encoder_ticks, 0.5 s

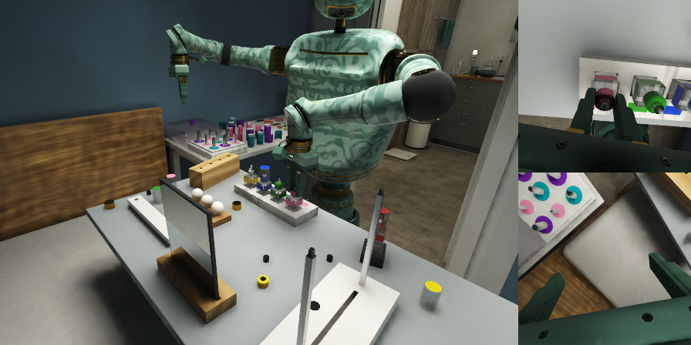R joints 106 88 -84 111 142 -129 95, 377 -465 1056, -1 0 -100, 42 91 0, 110. L joints 98 34 -110 124 104 -87 -70, 364 119 887, 0 0 -100, -12 -99 0, 24. Torso joints 313. Base. Camera 946 617 1275, -61 -68 -41, -75 66 2
3251,3049,1087,3313,3660,584,3128,110,3168,2437,793,3461,3233,1058,1255,24,313,0,0,2048

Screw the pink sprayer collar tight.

3251,3049,1087,3313,3660,584,3128,110,3116,2449,848,3462,3234,996,555,0,313,0,0,2048
